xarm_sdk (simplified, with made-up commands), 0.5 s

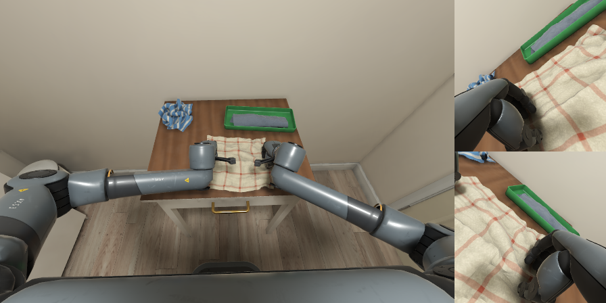R 526 -174 817, 3 0 -100, 100 0 3, 32, tips 17 23 123, 26 71 124, 6 72 124, -15 71 121. L 535 46 817, 2 0 -100, -100 -1 -2, 28, tips 17 -26 123, 26 -70 125, 6 -70 125, -15 -70 121. Base. Head -2 54. Camera 122 -2 1440, 59 -2 -81, -3 -100 0
right.set_servo_cartesian([525.6, -174.4, 816.6, 178.5, 0.0, 89.7])
right.set_gripper_position(282)
right.move_thumb(16.9, 23.1, 122.9)
right.move_index(25.8, 71.3, 124.4)
right.move_middle(5.6, 71.7, 124.4)
right.move_ring(-14.8, 71.4, 121.0)
left.set_servo_cartesian([534.8, 45.6, 816.5, -178.6, 0.0, -89.5])
left.set_gripper_position(250)
left.move_thumb(17.1, -25.7, 123.1)
left.move_index(25.7, -70.4, 125.0)
left.move_middle(5.6, -70.4, 124.6)
left.move_ring(-14.7, -70.4, 121.2)
base.move(0.0, 0.0, 0.0)
head.move(-1.6, 54.0)

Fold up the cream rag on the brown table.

right.set_servo_cartesian([517.6, -174.6, 829.0, 178.4, 0.0, 91.2])
right.set_gripper_position(360)
right.move_thumb(16.9, 17.0, 123.5)
right.move_index(25.9, 72.0, 124.5)
right.move_middle(5.6, 72.8, 124.5)
right.move_ring(-15.0, 69.5, 121.0)
left.set_servo_cartesian([528.2, 45.5, 831.2, -178.5, 0.0, -91.1])
left.set_gripper_position(303)
left.move_thumb(17.4, -23.6, 123.7)
left.move_index(25.9, -71.5, 125.0)
left.move_middle(5.6, -72.6, 124.7)
left.move_ring(-13.9, -66.9, 121.3)
head.move(-1.8, 54.0)
